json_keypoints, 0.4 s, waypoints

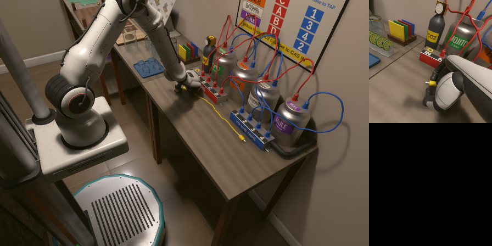R 630 243 0, -4 32 -95, 99 11 0, 13, tips 24 42 154, 24 91 156, 9 62 105, -14 57 94, -30 56 85. Base. Camera 69 -696 866, 36 59 -72, 87 -50 2
{"arm": {"points": [634.6, 204.1, 113.6, 613.7, 240.9, 0.1, 646.7, 244.5, 0.1], "thumb": [24.4, 41.9, 154.4], "index": [24.5, 91.3, 156.1], "middle": [9.0, 61.7, 105.1], "ring": [-14.4, 57.4, 93.5], "little": [-30.1, 55.7, 84.8]}, "base": [0.0, 0.0, 0.000]}

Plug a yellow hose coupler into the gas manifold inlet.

{"arm": {"points": [642.6, 197.0, 111.2, 615.4, 231.4, -1.8, 647.1, 240.4, -1.8], "thumb": [24.5, 42.0, 154.4], "index": [24.4, 91.1, 156.0], "middle": [8.9, 61.8, 104.8], "ring": [-14.5, 57.3, 93.5], "little": [-30.2, 55.8, 84.2]}}
